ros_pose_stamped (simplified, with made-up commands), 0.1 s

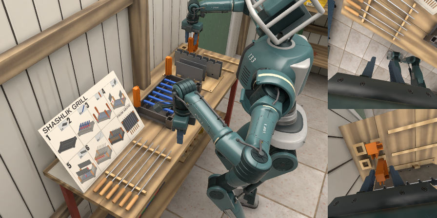R 453 -462 129, 0 0 -100, -97 25 0, 41. L 312 362 222, 0 0 -100, 2 -100 0, 37. Base. Camera 161 1125 1041, 20 -72 -67, -96 -28 0
right_pose: {position: {x: 0.4533, y: -0.4622, z: 0.1293}, orientation: {x: 0.613, y: -0.790, z: 0.000, w: 0.000}}
right_gripper: {position: 0.0405}
left_pose: {position: {x: 0.3123, y: 0.3623, z: 0.2223}, orientation: {x: 1.000, y: 0.010, z: 0.001, w: 0.000}}
left_gripper: {position: 0.0375}
base: {forward: 0.0000, left: 0.0000, turn_left: 0.000}

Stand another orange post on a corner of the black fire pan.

right_pose: {position: {x: 0.4534, y: -0.4622, z: 0.1295}, orientation: {x: 0.613, y: -0.790, z: 0.000, w: 0.000}}
right_gripper: {position: 0.0035}
